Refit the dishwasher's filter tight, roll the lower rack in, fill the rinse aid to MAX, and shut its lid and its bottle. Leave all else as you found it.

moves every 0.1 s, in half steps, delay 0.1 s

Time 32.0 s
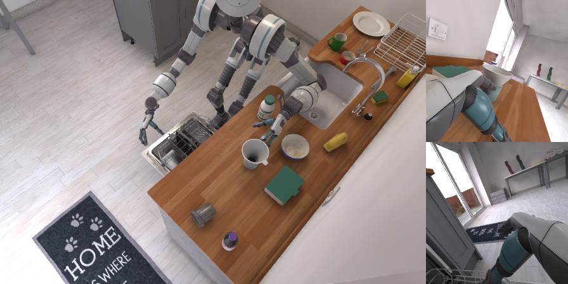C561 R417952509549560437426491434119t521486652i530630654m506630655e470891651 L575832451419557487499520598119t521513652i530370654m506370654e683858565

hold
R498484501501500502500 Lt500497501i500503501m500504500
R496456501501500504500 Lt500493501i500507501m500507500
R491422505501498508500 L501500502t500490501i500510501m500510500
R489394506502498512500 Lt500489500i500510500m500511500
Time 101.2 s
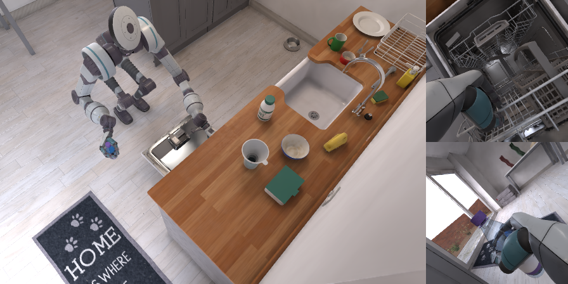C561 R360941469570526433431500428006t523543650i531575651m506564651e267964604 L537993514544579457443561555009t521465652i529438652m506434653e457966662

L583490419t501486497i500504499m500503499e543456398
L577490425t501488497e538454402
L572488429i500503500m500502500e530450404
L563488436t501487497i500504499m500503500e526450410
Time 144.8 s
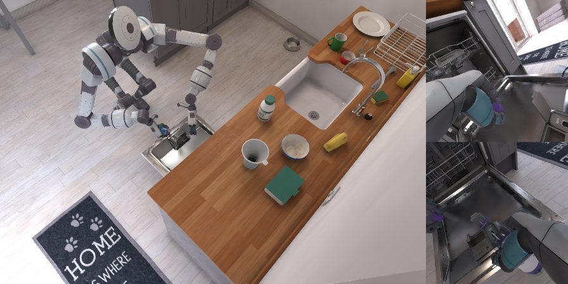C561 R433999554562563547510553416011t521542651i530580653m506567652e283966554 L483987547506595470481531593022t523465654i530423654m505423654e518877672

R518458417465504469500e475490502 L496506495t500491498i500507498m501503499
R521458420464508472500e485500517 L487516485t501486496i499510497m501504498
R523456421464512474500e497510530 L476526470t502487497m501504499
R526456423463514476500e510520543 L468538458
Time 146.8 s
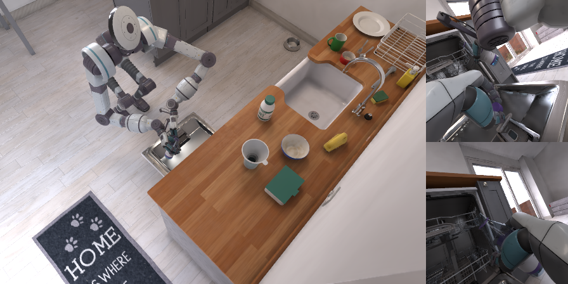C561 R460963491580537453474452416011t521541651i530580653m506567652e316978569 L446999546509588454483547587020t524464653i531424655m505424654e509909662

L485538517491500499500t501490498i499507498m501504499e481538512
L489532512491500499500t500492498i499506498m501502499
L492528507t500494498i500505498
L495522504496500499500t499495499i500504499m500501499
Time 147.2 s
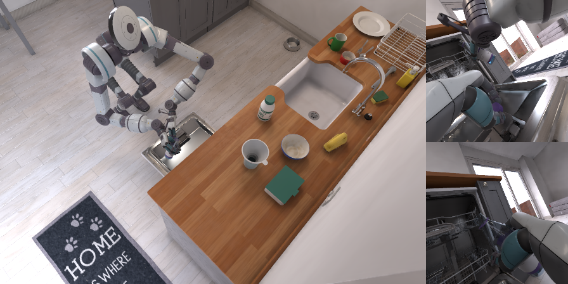C561 R460963491580537453474452416011t521541651i530580653m506567652e316978569 L443999549510585449484552584021t524465654i530423655m506423654e505918665

L497520503t500494499m500502499
L499514503t501490498i499508498m500505499
L503512501t502484496i499514495m501508497
Lt502482495i499517494m501510496
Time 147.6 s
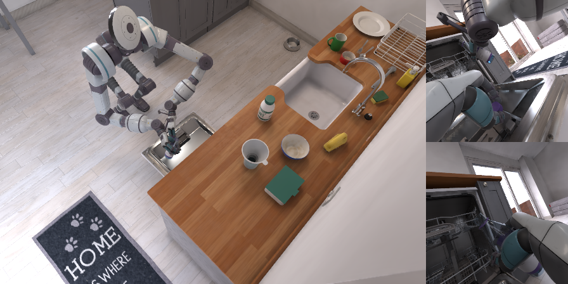C561 R460963491580537453474452416011t521541651i530580653m506567652e316978569 L443999549510585448484553583020t523462653i531422655m505422655e504920666

L502506499t502484496i499516495
L500496500
L500480500e508486498
L500460500i499512496m501507497e513476500
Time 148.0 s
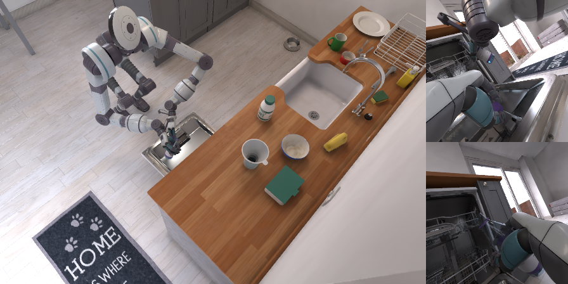C561 R460964491580537453474452416011t521541651i530580653m506567652e316978569 L443999549510585448484553583020t524464653i531424655m506424654e504920666

L506442498501498504500t501488497i499508497m500503499e519466508
L518436496505494515500t500493498i499505498m500502499e522458516
L531426492509488529500t499494499i499504499m500501500e528442521
L544406486513480540500m500502499e533422523
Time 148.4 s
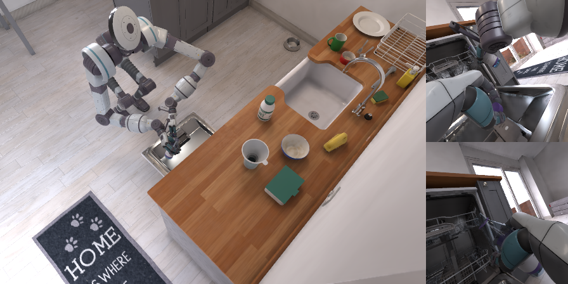C561 R460963491580537453474452416011t521541651i530580653m506567652e316978569 L445999549505586450477550584021t524465654i530423654m505424654e507914668

L549390482515474546500t500491498i500507498m501503499e534412521
L548384480515472548500t501490498e534404514
L545386477515470546500e528406504
L545386471516468543500i499506498e525406494
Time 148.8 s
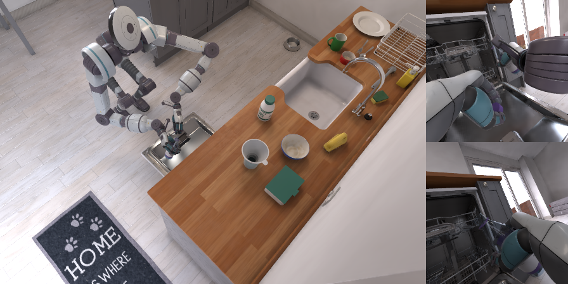C561 R460963491580537453474452416011t521541651i530580653m506567652e316978569 L455978545482589458445526580021t524465654i531424654m506423654e515892672

L540388466518464543500t501491498e522410483
L536392461517462541500t500492498m500503499e516416472
L532398454516460537500e512422458
L527404447517458534500t500491498e506428441
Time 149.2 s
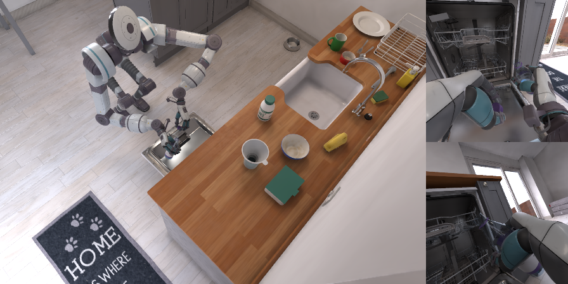C561 R460963491580537453474452416011t521541651i530580653m506567652e316978569 L461959538468587461425501566021t524465654i530424654m506423654e518879669

L522410436520456531500t501490498i500507498m500504499e503438424
L516418426521454527500t501489497e497444406
L507432416520452523500e489454386
L499446406521452519500t500490497e480464372
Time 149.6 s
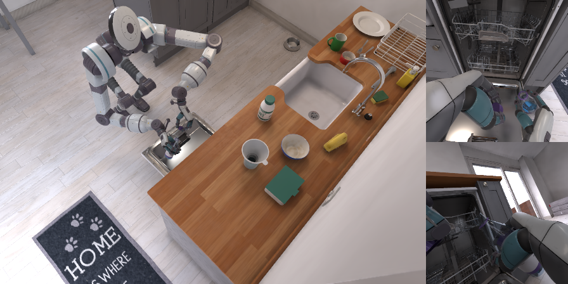C561 R460963491580537453474452417011t521541651i530580653m506567652e316978569 L465941525461584461410476537021t524465654i531424654m505424654e519866656

L495464411519460515500e474476378
L494480435513472508500t500488497i499508497m501504498e478484412
L497492463508484504500t501485497i499510497m501505498
Lt501482495i499512496m501506497
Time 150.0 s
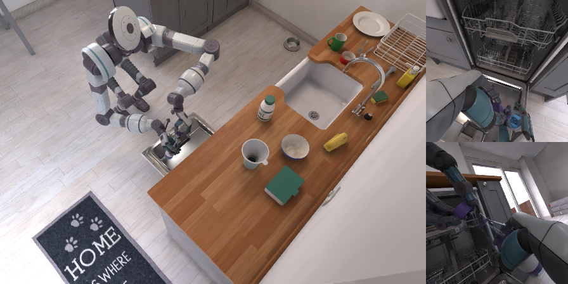C561 R460964491580537453474452416011t521541651i530580653m506567652e316978569 L464934509463584461407464511020t524465653i530424654m505424654e514860633

Lt501483496
L500500500499500498500t500488497i499508497m500504498
Li499508498
L497502497t500489498i499507498
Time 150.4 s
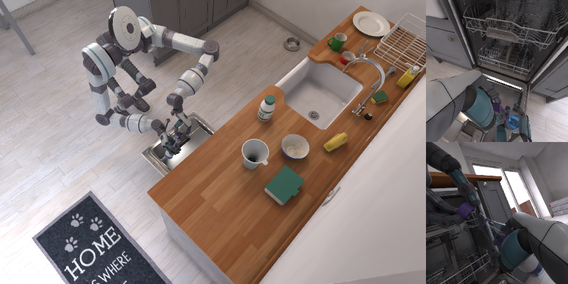C561 R460963491580537453474452416011t521541651i530580653m506567652e316978569 L464934508463585461407464509020t524464654i530424654m505424654e514860631

L496508493t500489497i500508498
L494510489
L495510491t500490498i500507498m501503499
L497506497
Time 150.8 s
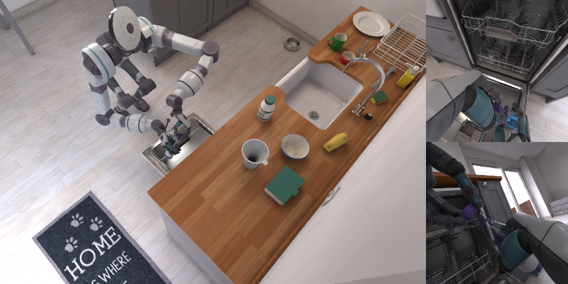C561 R460963491580537453474452416011t521541651i530580653m506567652e316978569 L463935507463585461407464509020t524465653i531424654m505424654e513861629

hold
hold
L500500500t500491498i499506498
Lt500492498i499505499
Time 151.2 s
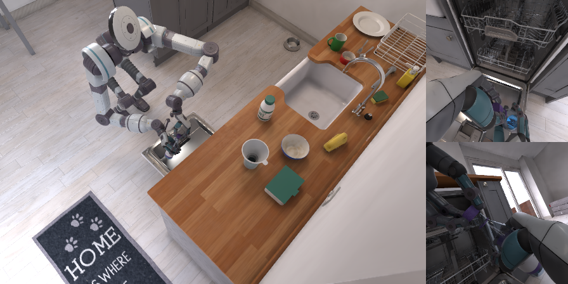C561 R460963491580537453474452416011t521541651i530580653m506567652e316978569 L463936507464585461407464509021t524465654i531424654m506424654e513862629

L497502499t500493498i499504499m500502499
L497504499
L497506497
L497506497t500491498i500506498m500503499
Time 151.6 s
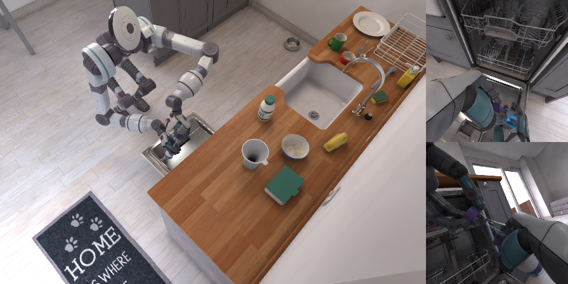C561 R460963491580537453474452416011t521541651i530580653m506567652e316978569 L463937506464585461407464509021t524465654i530423655m505423654e513862628

L497506497t500489498i500508498m500504499
Lt501488497i500508497
hold
Lt500490498i499507498
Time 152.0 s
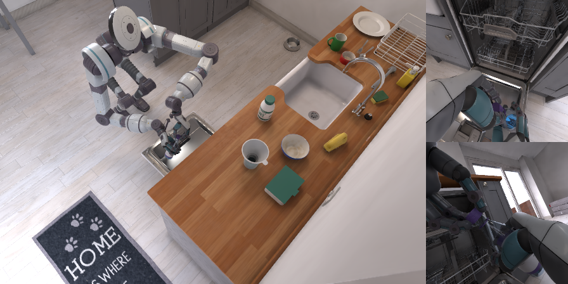C561 R460963491580537453474452416011t521541651i530580653m506567652e316978569 L462938506463585461407464509020t524465654i531424654m505424654e512863627

hold
L499502498
L497506497i499506498
L497508497t500492498i499505498m501502499
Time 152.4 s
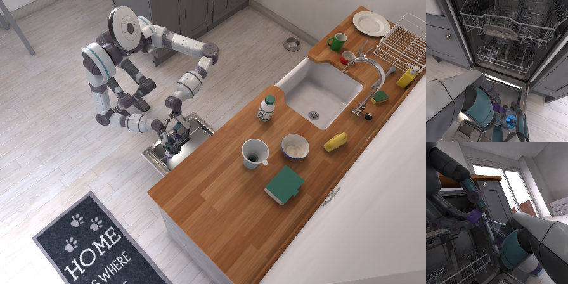C561 R460963491580537453474452416011t521541651i530580653m506567652e316978569 L462938506464585461407464509021t524465654i530424655m505424654e512863627

L497508497t500493498i500504498
L497506497t499494498i500504499
L497504497500502500500t500492498i500505499
R500500500501498502500 L497502499497508497500t501488497i499508498m500505498
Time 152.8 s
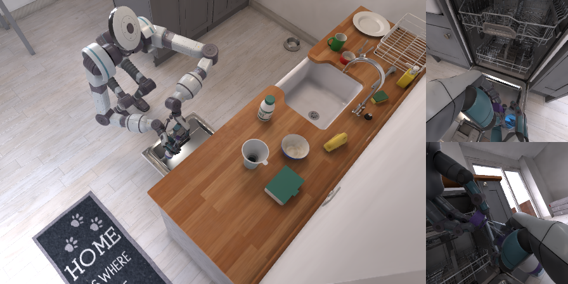C561 R460963491580537453474452416011t521541651i530580653m506566652e316978569 L462939505463585461407464510021t524465653i530423654m506423654e512864626

R501500502501494504500 L498500501493518492500t501483495i499512496m500507497e504494513
R499500503504490505500 L499500503487530485500t501483496
R499500504504486507500 L498500501481542479500m501506498e512500536
R502502506507482510500m500497499 L499502503476554476500t500483496
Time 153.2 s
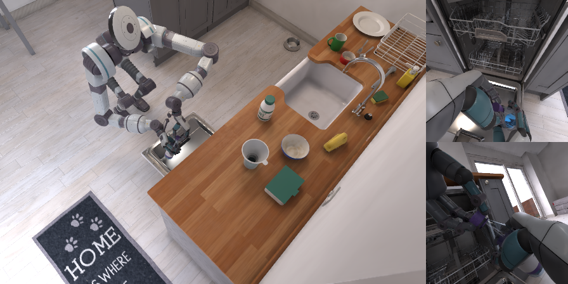C561 R460964492582540458479453414011t521541651i530580653m506566652e314977567 L461939505464585462408472526020t524464653i530424654m505424654e513863629

R502500506508478512500 L498500501472564471500e516506558
R500500506508478512500t501520493 L499500503469568470500t500484496
R498500507510478512500 L497500503469570470500t500486496i500510497e512506559
R498502507510478512500 L499500503469570470500t500489497i500508497m501505498
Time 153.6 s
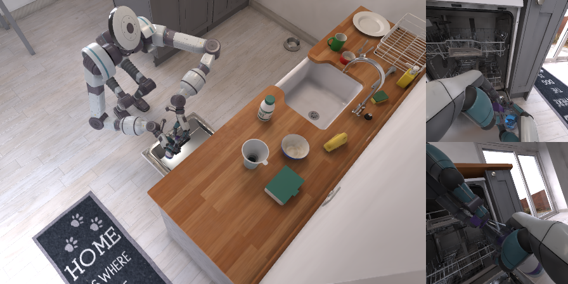C561 R461965494584548475497459409010t521542650i530580653m506567652e306973554 L461940505464585462431503572020t524464653i530424654m505424654e517865642

R500500506508476512500e465460417 L499500503469570468500e508500544
R500502506508476512500 L499502503467570469500t500487497i499508498
R499500504508476512500 L499500503468570470500t501483496i499509498m500506498
R498500507508478512500e475448414 L499500504469570470500t501479494i499512496m500507497
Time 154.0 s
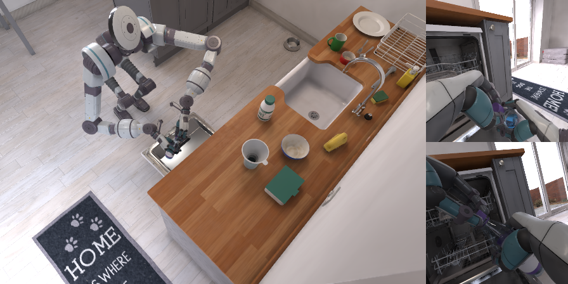C561 R461966496583555493515465407011t521542650i530580653m506567652e299964538 L460940506464585461478533592020t524465653i530425654m506424654e518864649

R497500505508478512500 L501500502471570469500t501480494i499511496
R497502505509476514500 L501502502471570469500t500486497i499507498m501504499
R497500505508476512500 L500500500471570469500t500490498i499505499m501503499
R495500506508476512500 L501500502471572469500t499489497i500506498e493498464
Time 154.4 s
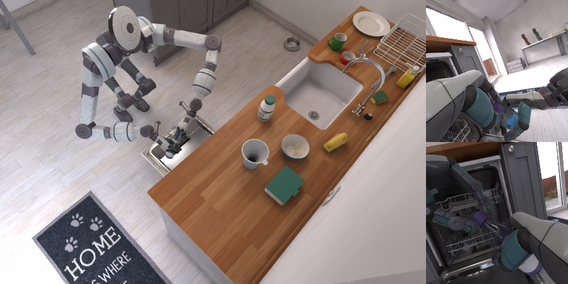C561 R460966497579561507530472409011t521542650i530579653m506567652e296956525 L460940507464585461525549583020t524465654i530425654m505424654e518860647

R496500508508476512500 L501502502471572469500t499491498i500505498m500502499
R497502505508478512500 L503502501471570469500t498496499i500501500m500500499
R497502505508478512500 L502502499471570469500t498494498i499502499m500501499
R497498503506480511500 L499500498477558474500t499490498i499505499m501503499e485492440
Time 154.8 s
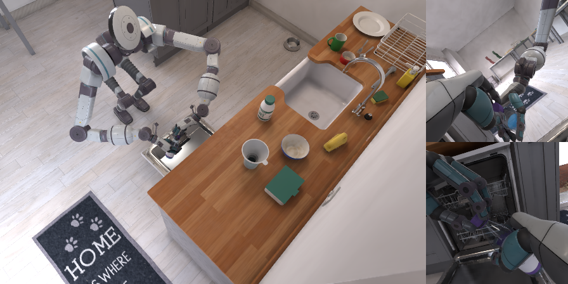C561 R460967499572565524545481413011t521542650i530579653m506567652e293944511 L460940508464584460571553547022t524466654i530424655m505423654e516861640

R496498501 L499498498489532485500t499485497i500508498m501504499
R498498501501496504500t503519495i500489497m501496498 Lt500479494i500512496m501506498
hold
Lt499484496i499509497m500505498
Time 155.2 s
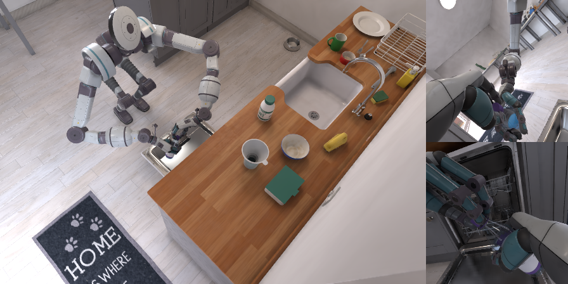C561 R459967500568567530552485416010t521542651i530578652m506567652e293936504 L460940508464584461583548527020t524464654i531425654m506423654e514860633

Lt498491498i499505499m500503499
R501500502499496503500i499492499 L500500500496512495500t498495498i499502499m500502499
R499500504502488506500e502460468 L500500500484538482500t498494499
R497500505507480510500 L502500499474560472500t498494499
